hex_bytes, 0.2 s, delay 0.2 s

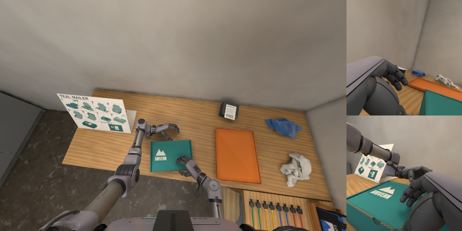R 36 794 -37, -69 72 5, -27 -32 91, 51, tips 16 13 125, 23 79 125, 5 80 125, -14 85 122, -37 89 109. L 10 807 166, 77 44 -46, -64 44 -63, 57, tips 15 -10 125, 24 -82 125, 5 -82 126, -14 -82 121, -35 -82 110. Base. Head 0 69. Camera 1686, 0 93 36, 100 0 0

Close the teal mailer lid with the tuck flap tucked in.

8328087BF80080080079F8008008008008008008008008008008008007FE8147F68207D87998217ED7ED6B8800800800800800800800800800800800800800800800800800800800800
